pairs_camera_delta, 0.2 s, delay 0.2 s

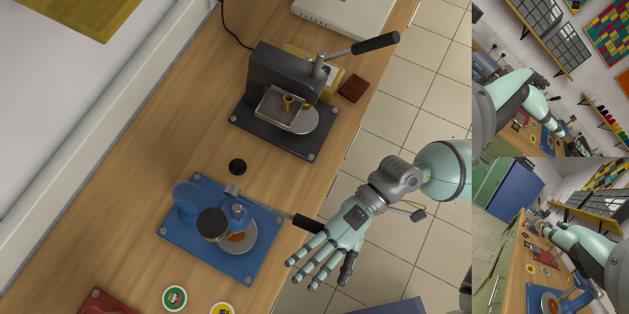R 168 196 746, -43 60 67, -60 36 -71, 49, tips 68 88 86, 34 146 93, 5 157 98, -23 148 94. L 104 630 309, -1 -91 42, 100 2 8, 96, tips 15 12 123, 21 -106 124, 4 -106 125, -13 -107 122. Camera 991, 1 -37 -93

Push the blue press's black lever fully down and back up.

R: position x=-36 y=-51 z=-66 rotation rx=-4.4 ry=+11.3 rz=+3.5 grip=+1 thumb thumb_x=+0 thumb_y=-1 thumb_z=+1 index index_x=+0 index_y=+0 index_z=+0 middle middle_x=+0 middle_y=+0 middle_z=+0 ring ring_x=+0 ring_y=+0 ring_z=+0 | L: position x=-1 y=+0 z=+0
